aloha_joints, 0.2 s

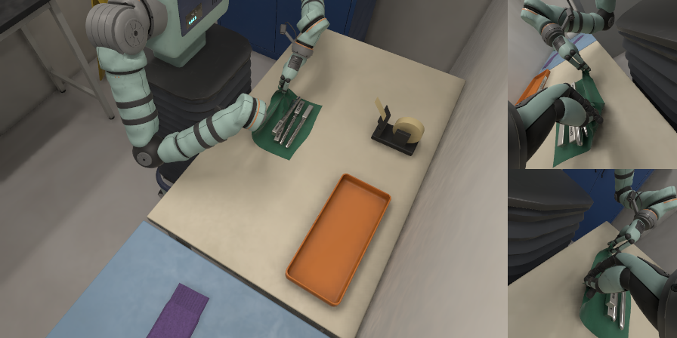R joints 18 23 -21 122 109 -125 8, 298 -90 51, -18 0 -98, -4 100 0, 0, tips 13 46 102, 18 49 106, 4 27 98. L joints 30 47 -43 125 94 -80 13, 298 79 49, -24 -6 -97, -23 97 0, 0, tips 9 -45 101, 16 -29 99, 2 -45 108. Torso joints 271. Base. Camera 659 -655 883, -28 44 -85, 85 53 -1
[0.520, 0.816, -0.759, 2.188, 1.641, -1.396, 0.235, 0.00, 0.009, -0.045, 0.101, 0.016, -0.029, 0.099, 0.002, -0.045, 0.108, 0.310, 0.398, -0.368, 2.124, 1.909, -2.186, 0.138, 0.00, 0.013, 0.046, 0.102, 0.018, 0.049, 0.106, 0.004, 0.027, 0.098, 0.271, 0.000, 0.000, 0.000]

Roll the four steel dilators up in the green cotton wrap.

[0.483, 0.819, -0.769, 2.246, 1.537, -1.395, 0.250, 0.00, 0.016, -0.063, 0.090, 0.015, -0.022, 0.094, 0.005, -0.028, 0.098, 0.248, 0.369, -0.357, 2.175, 1.845, -2.199, 0.097, 0.00, 0.019, 0.077, 0.077, 0.016, 0.021, 0.090, 0.005, 0.026, 0.097, 0.271, 0.000, 0.000, 0.000]
